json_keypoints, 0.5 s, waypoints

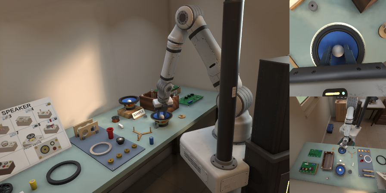R 482 160 865, 35 -1 -93, -3 -100 0, 30. Base. Camera -571 571 1394, 90 -27 -33, -31 -95 -8
{"arm": {"points": [439.3, 160.8, 977.0, 482.7, 184.6, 864.8, 481.1, 134.8, 864.7]}, "base": [0.0, 0.0, 0.000]}

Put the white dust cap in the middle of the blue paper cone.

{"arm": {"points": [439.6, 160.9, 977.8, 482.9, 188.1, 865.5, 481.2, 131.3, 865.5]}}
